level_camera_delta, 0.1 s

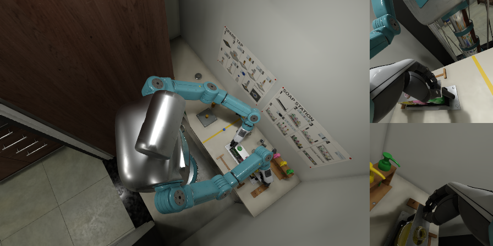R 430 1181 92, 1 100 -3, 34 -3 -94, 17, tips 16 30 124, 24 63 125, 7 63 125. L 288 1182 314, -1 100 -3, 51 4 86, 17, tips 16 -31 124, 24 -62 125, 6 -63 125. Base. Camera 2169, -2 94 34, 100 2 0

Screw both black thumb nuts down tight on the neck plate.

R500500499500500500486t500504499i499498500m500499500 L500499498500500500485t500495498i499502499m500502499
